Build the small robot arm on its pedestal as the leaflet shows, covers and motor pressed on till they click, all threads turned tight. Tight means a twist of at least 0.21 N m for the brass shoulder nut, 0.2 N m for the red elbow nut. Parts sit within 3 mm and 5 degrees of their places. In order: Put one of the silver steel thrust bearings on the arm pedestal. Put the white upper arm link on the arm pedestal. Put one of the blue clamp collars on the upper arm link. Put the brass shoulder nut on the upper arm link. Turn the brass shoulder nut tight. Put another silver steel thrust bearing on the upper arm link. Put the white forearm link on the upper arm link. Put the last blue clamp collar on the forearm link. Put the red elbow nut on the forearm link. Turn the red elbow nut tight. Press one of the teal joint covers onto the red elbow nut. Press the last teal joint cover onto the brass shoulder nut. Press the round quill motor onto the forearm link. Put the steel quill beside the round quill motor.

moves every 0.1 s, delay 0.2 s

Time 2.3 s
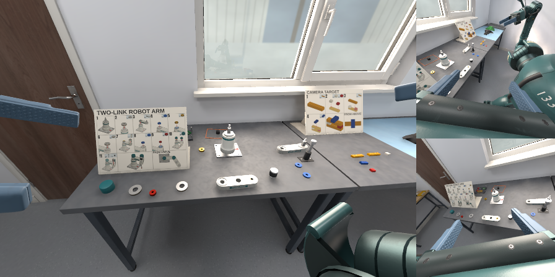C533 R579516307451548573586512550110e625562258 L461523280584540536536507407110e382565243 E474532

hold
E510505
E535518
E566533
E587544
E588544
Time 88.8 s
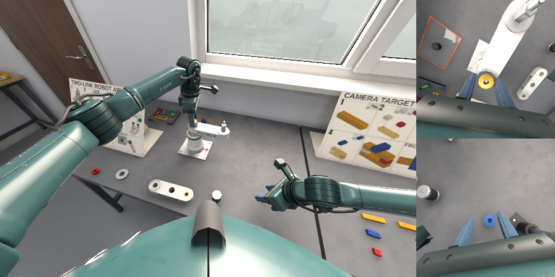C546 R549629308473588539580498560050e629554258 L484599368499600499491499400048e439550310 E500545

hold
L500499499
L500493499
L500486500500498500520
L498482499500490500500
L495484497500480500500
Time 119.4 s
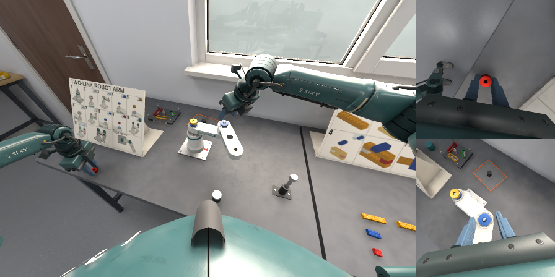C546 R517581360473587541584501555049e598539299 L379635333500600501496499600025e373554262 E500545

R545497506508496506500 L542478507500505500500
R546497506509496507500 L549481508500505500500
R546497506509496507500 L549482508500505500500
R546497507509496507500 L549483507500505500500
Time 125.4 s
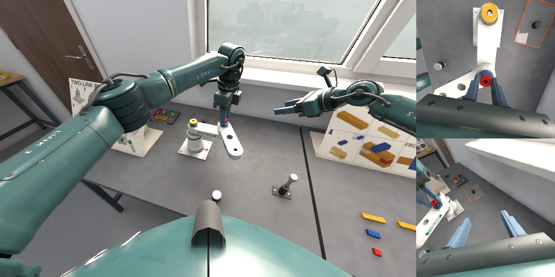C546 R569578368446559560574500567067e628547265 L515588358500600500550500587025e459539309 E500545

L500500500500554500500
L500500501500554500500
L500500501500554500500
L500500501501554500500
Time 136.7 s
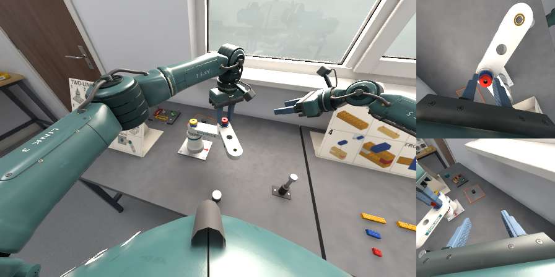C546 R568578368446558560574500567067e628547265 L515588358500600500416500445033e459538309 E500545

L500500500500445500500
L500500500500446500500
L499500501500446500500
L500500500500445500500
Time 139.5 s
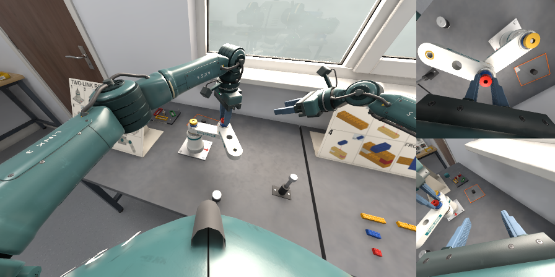C546 R569578368446558560574500567067e628547265 L515588358499600500463500593025e459539309 E500545

L500500500500543500500
L500500500500553500500
L500500500500555500500
L500500500500555501500
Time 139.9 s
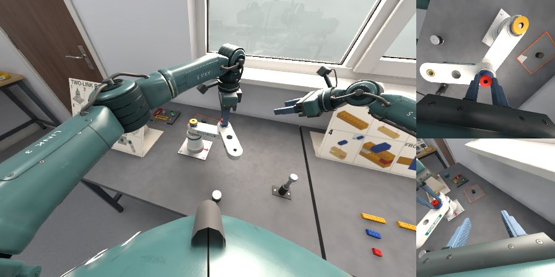C546 R569578368446558560574500567067e628547265 L515588358500600500506500600025e459539309 E500545

L500500501500555501500
L500500501500555500500
L500500501500555500500
L500500501500554500500
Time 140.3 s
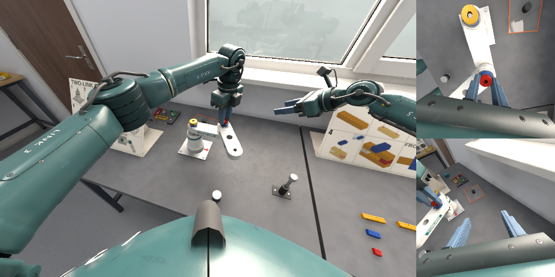C546 R569578368446558560574500567067e628547265 L515588358500600500578500563025e459539309 E500545

L500500501500554500500
L500500501501555500500
L500500501501555500500
L500500501501555500500
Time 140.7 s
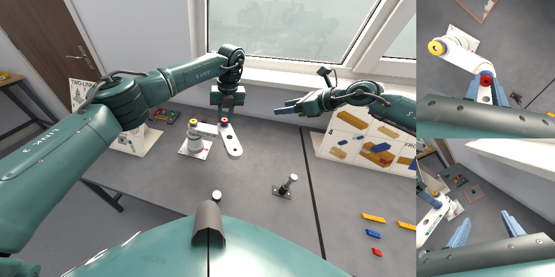C546 R569578368446558560574500567067e628547265 L515588358500600500599500487025e458538309 E500545

L500500501500554500500
L501500500500554501500
L501500500501555500500
L501500500501555500500
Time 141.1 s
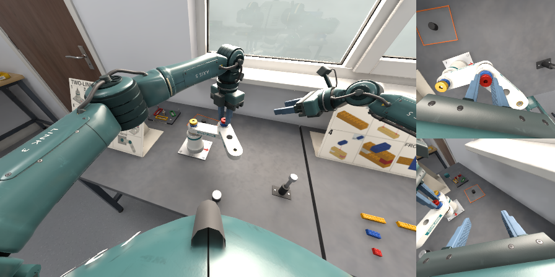C546 R569578368446558560574500567067e628547265 L515588359500600500558500418025e458538309 E500545

L501500500501555500500
L501500500500555500500
L501500500500555500500
L501500500501555500500
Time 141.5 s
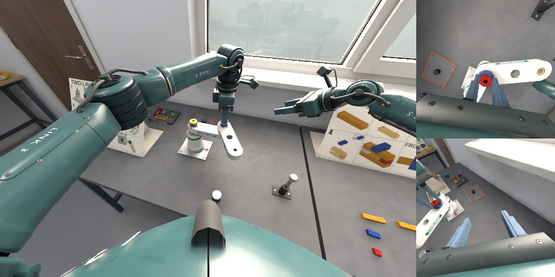C546 R569578368446559560574500567067e628547265 L515588358501600500479500402025e458537309 E500545

L500500500501555500500
L500500500500555500500
L500500500500555500500
L500500500500555500500
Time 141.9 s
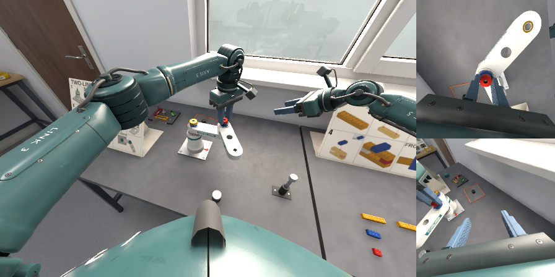C546 R569578368446559560574500567067e628547265 L515588358500600500414500449025e458537309 E500545

L500500500500555500500
L500500500500555500500
L500500500500551500500
L500500500500532500500
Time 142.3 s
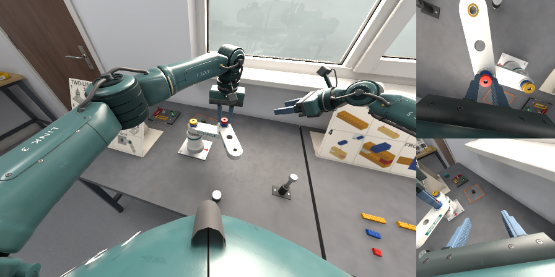C546 R569578368446559560574500567067e628547265 L515588359500600499404500528025e459537309 E500545

L500500500501511500500
hold
hold
L500500500500500500510
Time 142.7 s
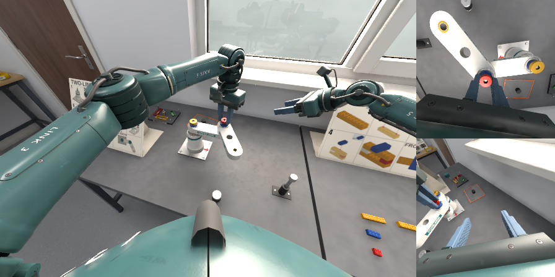C546 R569578368446559560574500567067e628547265 L515588358500600500422500563025e459537309 E500545

L500500500500500500508
hold
hold
L500500500500496500500
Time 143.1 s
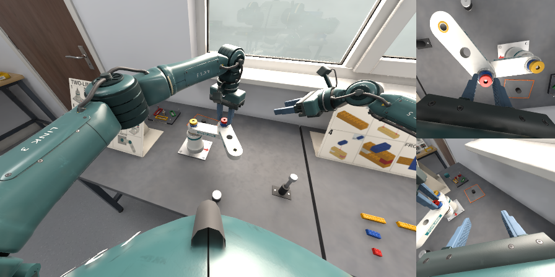C546 R569578368446558560574500567067e628547265 L515588358500600500422500563033e459537309 E500545

L500500500500477500500
L500500500500457500500
L500500500500447500500
L500500500500445500500e500504500
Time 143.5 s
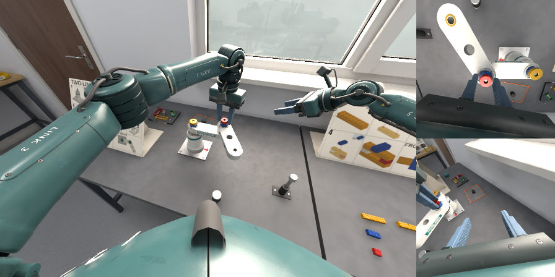C546 R569578368446559560574500567067e628547265 L515588358500600500410500543033e459537309 E500545

L500500500500445500500
L500500500500445500500
L500500500500445499500
L500500500500446499500
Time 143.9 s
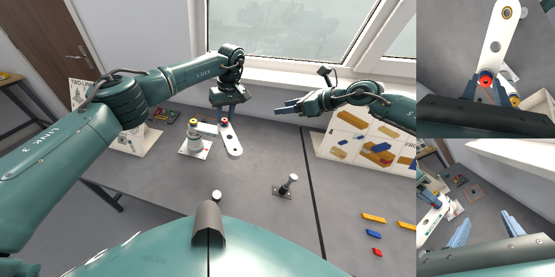C546 R569577368446559560574500567067e628547265 L515588358500600500407500463033e459537309 E500545

L500501500500446500500
L500500500500445500500
L500500500500445500500
L500500500500446499500
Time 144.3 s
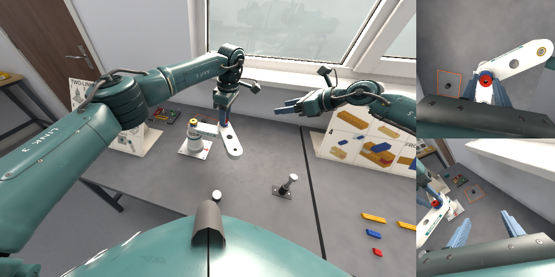C546 R569577368446558560574500567067e628547265 L515588358500600500464500407033e459538309 E500545

L500500500500446499500
L500500500500445500500
L500500500500445500500
L500500500500445500500
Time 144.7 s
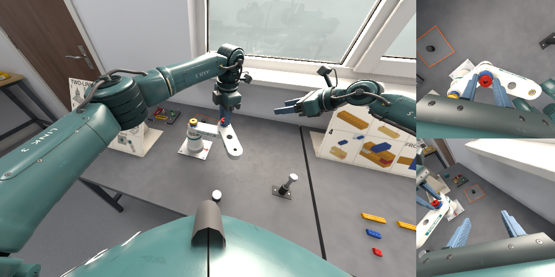C546 R569577368446559560574500567067e628547265 L515588359501600500543500410033e458538309 E500545

L500500500500445500500
L500500500500446500500
L500500500500446500500
L500500500500445499500e500504501
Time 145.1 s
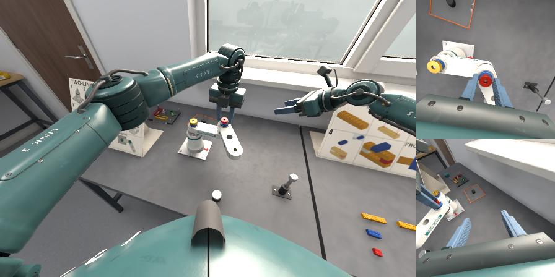C546 R569577368446559560574500567067e628547265 L515588358500600501596500471033e458538309 E500545

L500500500500445499500
L500500500500445500500
L500500500500446500500
L500500500500446500500
